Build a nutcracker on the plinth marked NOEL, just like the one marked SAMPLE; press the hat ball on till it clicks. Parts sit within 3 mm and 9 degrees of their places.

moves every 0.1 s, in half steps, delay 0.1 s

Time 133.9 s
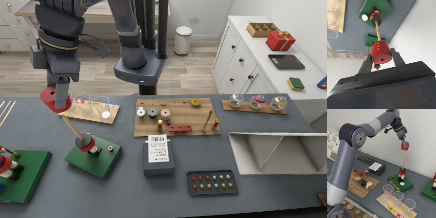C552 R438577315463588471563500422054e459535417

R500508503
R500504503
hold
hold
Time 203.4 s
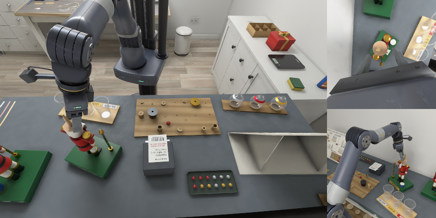C552 R441602317471595486452499588064e458540410

R586524559505476497500
R584528558505474497500
R584530558504474495500
R586532557504474495500
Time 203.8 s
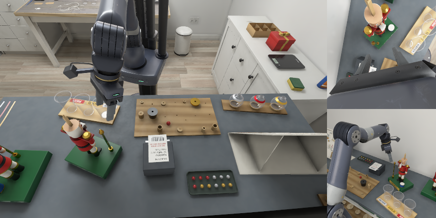C552 R460607329475596484437497577064e464533421

R584530558503474497500
R583530557503476497500
R584532558503474497500
R581534556503474497500
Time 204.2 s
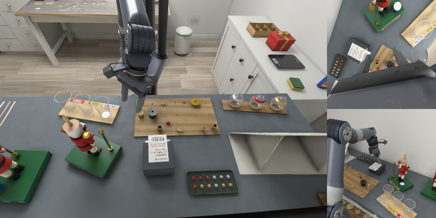C552 R479614342481596481423497563064e468529430

R583534557503474497500
R584534555503476497500
R584534555503476497500
R583534557503474497500
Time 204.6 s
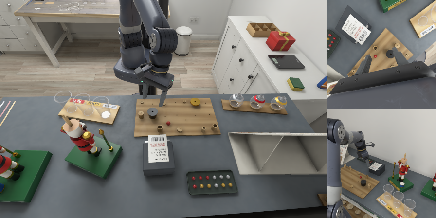C552 R497622353486597479412497547064e473528434

R583536557500474497500
R583536554500474497500
R584536555500474497500
R581536556500474497500
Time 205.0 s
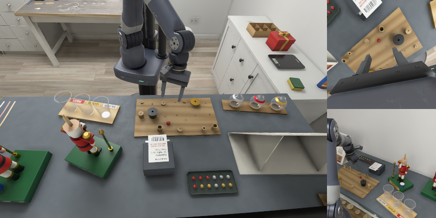C552 R516630366491597478404498529064e478529437

R581536556500474497500
R578538553500476497500
R577540552500476497500
R571538547498478499500
